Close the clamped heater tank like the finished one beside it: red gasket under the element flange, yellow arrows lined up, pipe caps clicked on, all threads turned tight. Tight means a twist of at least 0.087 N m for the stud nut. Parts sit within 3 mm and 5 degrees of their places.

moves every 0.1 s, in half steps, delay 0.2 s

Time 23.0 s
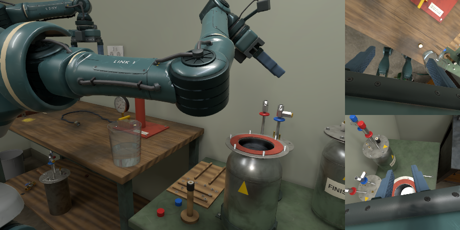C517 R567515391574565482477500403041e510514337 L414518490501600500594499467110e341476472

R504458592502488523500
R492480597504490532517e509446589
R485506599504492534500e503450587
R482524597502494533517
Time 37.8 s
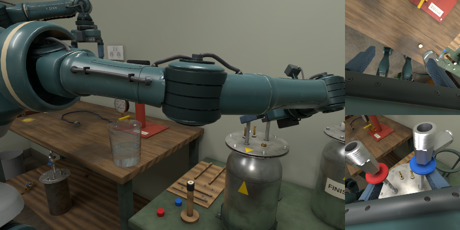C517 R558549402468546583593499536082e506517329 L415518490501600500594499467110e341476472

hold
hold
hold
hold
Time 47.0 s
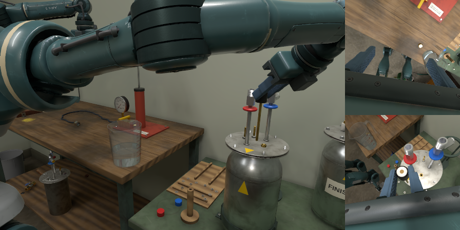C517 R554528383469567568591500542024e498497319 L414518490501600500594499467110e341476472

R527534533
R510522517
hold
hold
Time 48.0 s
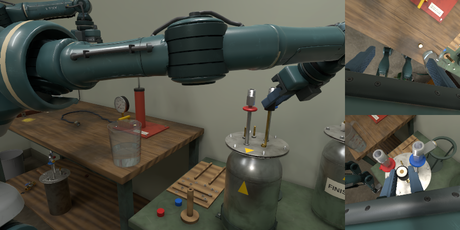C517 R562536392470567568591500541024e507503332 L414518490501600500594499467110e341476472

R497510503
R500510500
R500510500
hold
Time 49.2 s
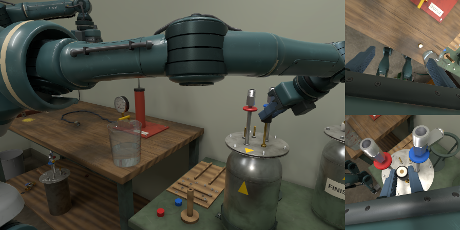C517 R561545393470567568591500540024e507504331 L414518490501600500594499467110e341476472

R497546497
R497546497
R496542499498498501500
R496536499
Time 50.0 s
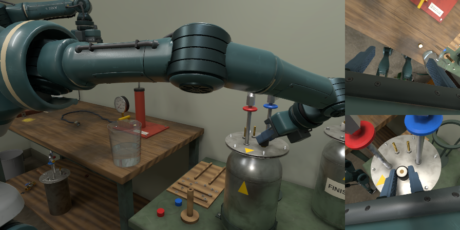C517 R562561393471567569592499540024e508506333 L414518490501600500594499467110e341476472

R496504499498498501511
hold
hold
R498498500498500500500
R502494492
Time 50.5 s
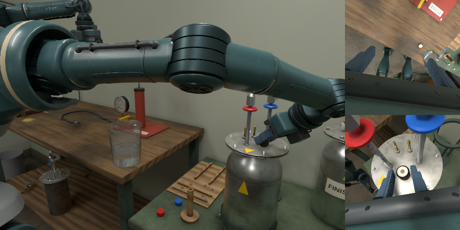C517 R561561393470567568591500541035e508506334 L414518490501600500594499467110e341476472

R510488478
R516482471500502500500
R513476472500504500500
R507466471498512500500
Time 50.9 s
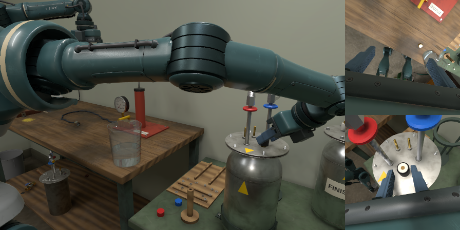C517 R562559390470567568592500540035e508506333 L414518490501600500594499467110e341476472

R500452465498524500500
R492458451497532497500e448460427
R480484431496536499500e439460423
R474512432496538499500e437462431
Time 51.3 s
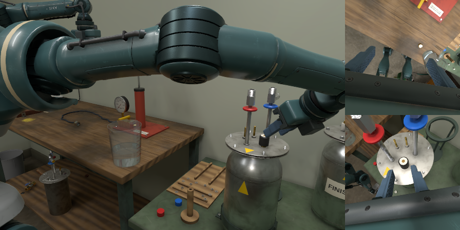C517 R563551383480568570596500528035e505502328 L414518490501600500594499467110e341476472

R473528450496538499500e438466443
R475534469496536499500e447476456
R474534481496536499500
R474536487496538501500
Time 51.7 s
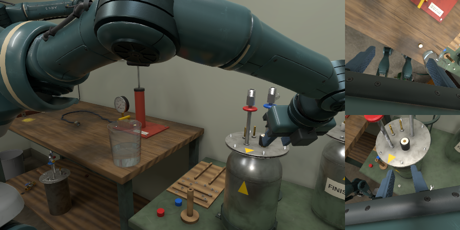C517 R558554371500571571600499500035e491493313 L414518490501600500594499467110e341476472

R473538493498538501500
R471542499498536500500
R468544502498536500500
R467546508498538500500
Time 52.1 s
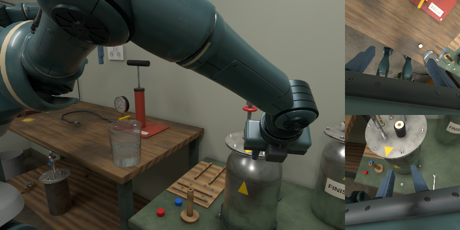C517 R552563368519573566596500472035e482488306 L414518490501600500594499467110e341476472

R466550514498538501500
R464554520498538501500
R461560523498538500500
R458566529500538500500
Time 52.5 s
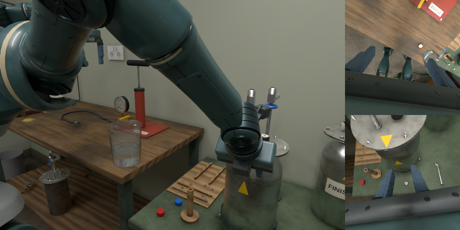C517 R545573371536574557584500446035e479484306 L414518490501600500594499467110e341476472

R457570533500538500500
R459574531498536500500
R459580531498536500500
R464584530500538500500e568586550
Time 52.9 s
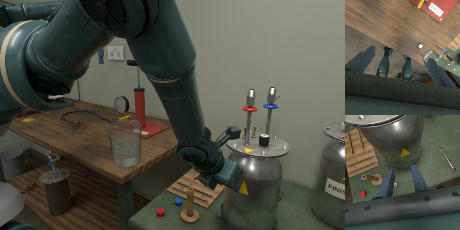C517 R536589377550575544565500424035e487486312 L414518490501600500594499467110e341476472

R470586528500538500500
R478586521498538500500
R481586518498538501500
R486586513500536502500
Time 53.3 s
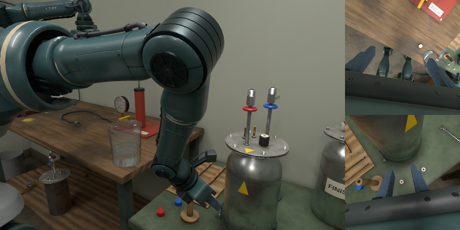C517 R528608383560575528542501409035e502503323 L414518490501600500594499467110e341476472

R492584508500534502500
R495572505500530502500e516560578
R495554503500524502500
R496532499500514502500
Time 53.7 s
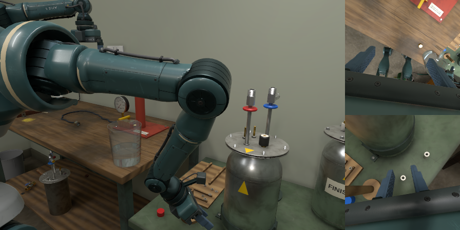C517 R525626386564576511516500401035e513519346 L414518490501600500594499467110e341476472

hold
R500502498
R500500500500500500500
hold
R501508504498500500493
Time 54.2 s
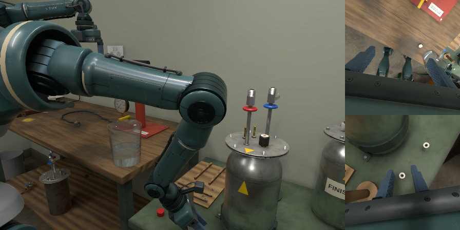C517 R525632386564577505507500400035e513525354 L414518490501600500594499467110e341476472

R500526506
R500536508500500498495
R501534504
R500524502
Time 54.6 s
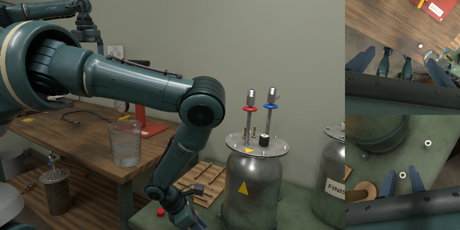C517 R525636387564577504507499400026e513528356 L414518490501600500594499467110e341476472

hold
hold
R500500498500500500474
hold
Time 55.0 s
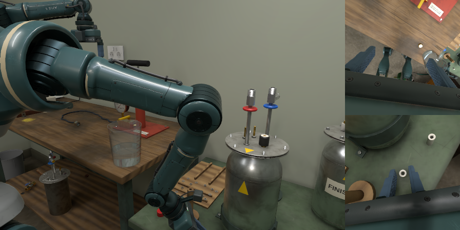C517 R525640387565576504507500400026e513532360 L414518490501600500594499467110e341476472

hold
R500500500
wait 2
R500482500
R500460502
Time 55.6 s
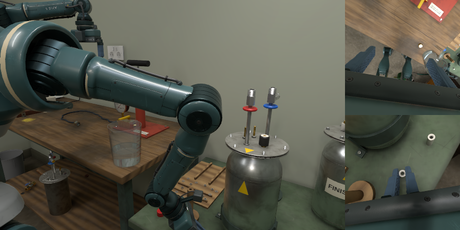C517 R525640387565576504507500400013e513532360 L414518490501600500594499467110e341476472

R496436507500502500500
R493420513
R489408518500502500500
R488402524
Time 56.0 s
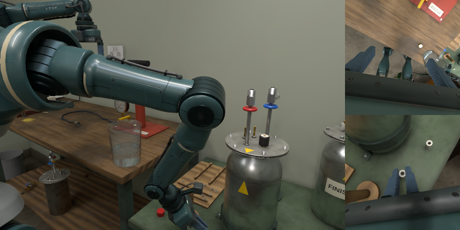C517 R524632388565576504506500400013e514526355 L414518490501600500594499467110e341476472

R488398530
R491400535
R494402540
R497404545498502500500
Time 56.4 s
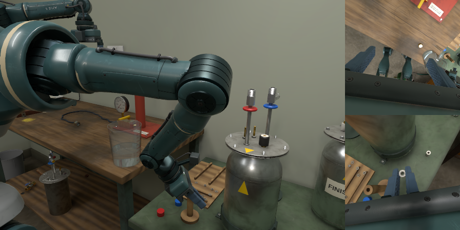C517 R522611393564576504506500400013e512516344 L414518490501600500594499467110e341476472

R504406549498506500500
R513410555500508500500
R522416559500510500500
R534424562500514498500
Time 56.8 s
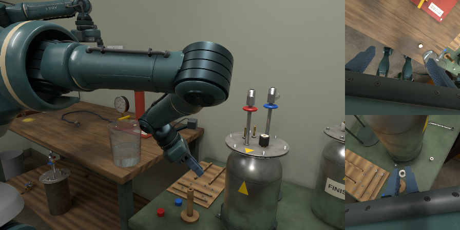C517 R521590402564577502504500400013e511512340 L414518490501600500594499467110e341476472

R544430563500518498500
R555436559500522500500
R566438548500528500500
R574440533500530498500
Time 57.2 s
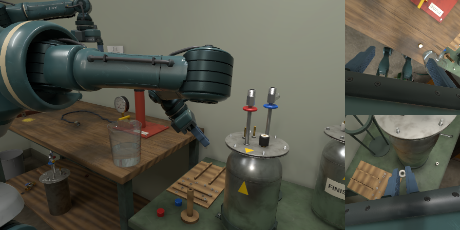C517 R528572415564577496494500400013e513514348 L414518490501600500594499467110e341476472

R577442499500530498500
R573444465500528498500
R561452437500524498500
R549466428500520498500
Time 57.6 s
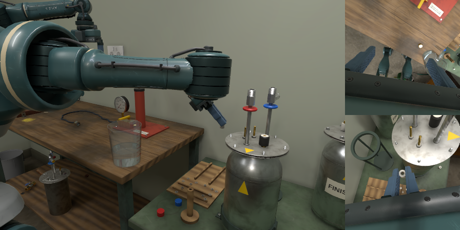C517 R543559422561577482473500404013e515514357 L414518490501600500594499467110e341476472

R532486440498516500500
R518502459498510500500
R509506480
R501502494500502500500
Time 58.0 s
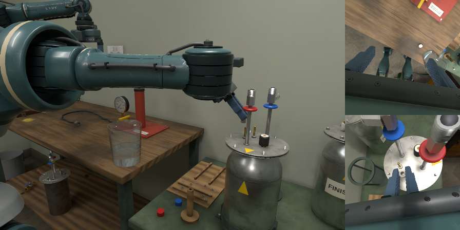C517 R554552408558577473458500409013e514512349 L414518490501600500594499467110e341476472

hold
hold
R497506503
R496514507
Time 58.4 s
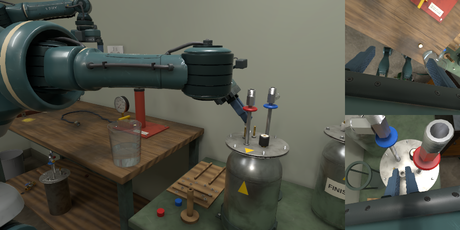C517 R555552406557577472456500410013e513512347 L414518490501600500594499467110e341476472

R496520507
R498524501
R498528501
R500526502
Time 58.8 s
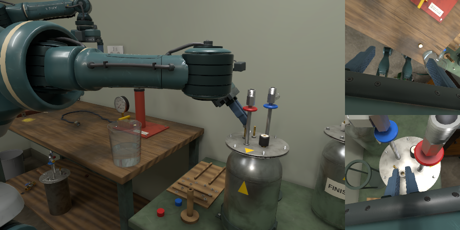C517 R555555406558576471456500410013e514512348 L414518490501600500594499467110e341476472

R500524502
R500522502
R500514502
hold
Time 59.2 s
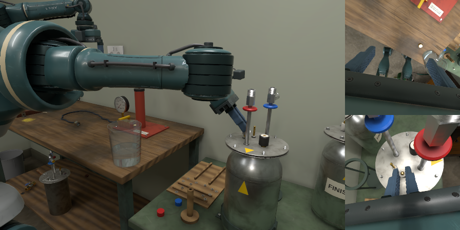C517 R554560406558577471456500410013e514513348 L414518490501600500594499467110e341476472

hold
R500502502500498500510
R500502502500498500509
hold
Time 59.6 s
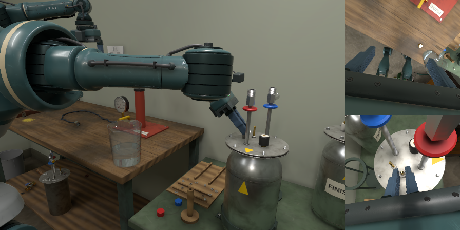C517 R554562406558576471456500410013e514513348 L414518490501600500594499467110e341476472

hold
R498492500
R493476502
R490466508
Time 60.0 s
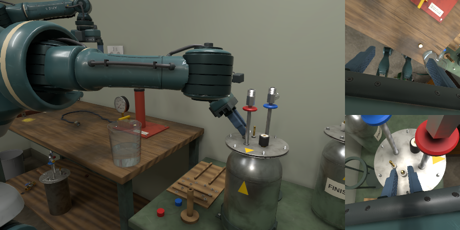C517 R554562407558576472456500410022e514513348 L414518490501600500594499467110e341476472

R491464510500494500500
R489472526499486498500
R485486550498478493500
R482504574498470491500
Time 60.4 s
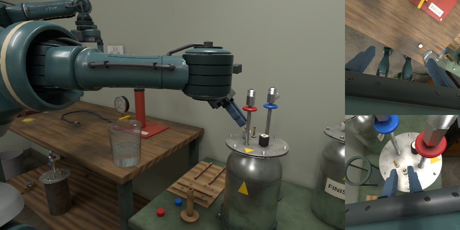C517 R552555409559576474459500409022e514512348 L414518490501600500594499467110e341476472

R478518587498466491500
R477530591498466493504
R477540591500464494500
R479550583499464496504
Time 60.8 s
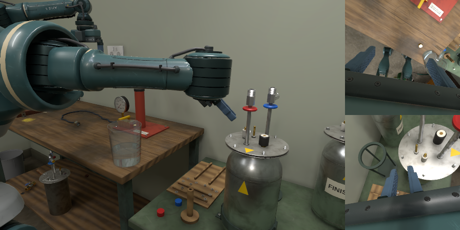C517 R548557425568572487481500402022e515514356 L414518490501600500594499467110e341476472

R482560572500464498500
R485572558500464500504
R487582544500464502500e499514506
R483590535501464502503e499510504
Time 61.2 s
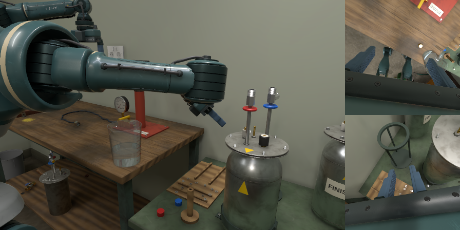C517 R544568442571570505507500400034e515519366 L414518490501600500594499467110e341476472

R478594530501462502500
R476596529500464500503
R473596526500464498500
R468596529503464497500
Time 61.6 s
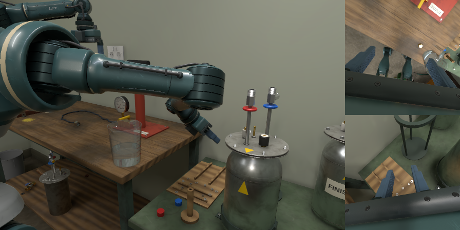C517 R540588450567571524534500406040e515522368 L414518490501600500594499467110e341476472

R468596529503464497500
R468596529503464495500
R468594529505464495500
R467592525505466497500
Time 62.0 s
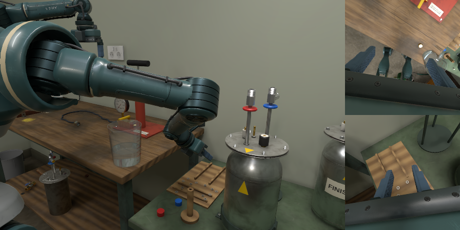C517 R534609457560568542558499418040e514530371 L414518490501600500594499467110e341476472

R472586522505468497500
R479574517505472497500
R487554511505478497500
R493530504502488499500
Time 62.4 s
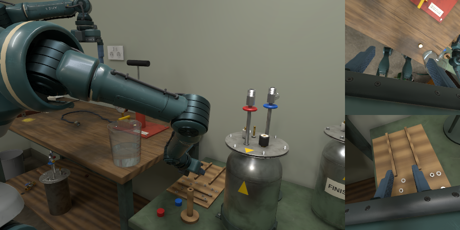C517 R528629462550564558576500435040e510540376 L414518490501600500594499467110e341476472

R498512501
R500502500
hold
hold
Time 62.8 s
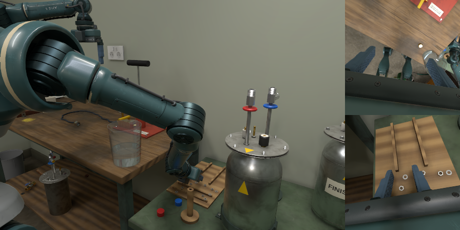C517 R526635463546563563581500441040e507545378 L414518490501600500594499467110e341476472

R502504500500500500491
R504508501500500500482
R501512502
R501514502500500500492
R502518500
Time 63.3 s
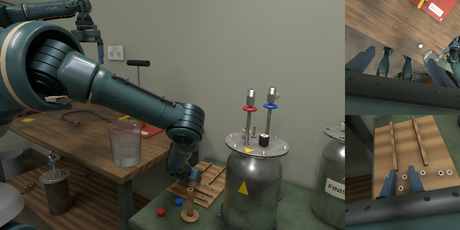C517 R527636463546563563581500441022e507546378 L414518490501600500594499467110e341476472

R500518498
R498512500
hold
hold
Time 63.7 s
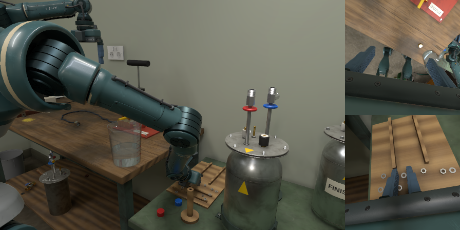C517 R527639463546563563581500441018e505549379 L414518490501600500594499467110e341476472

hold
R500504498
R500502498500500500482
hold
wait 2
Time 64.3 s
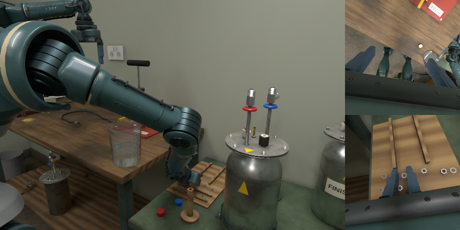C517 R527639463546563563581500441014e505549379 L414518490501600500594499467110e341476472

hold
hold
R502484499498502500500
R506464500498506500500
R523442506500516500500e518462502
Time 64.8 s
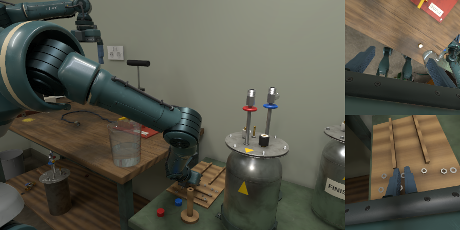C517 R527639463546563563581500441010e505549379 L414518490501600500594499467110e341476472

R539430508500528500500
R555422510500536500500
R568418509500538500500
R574414508500538498500
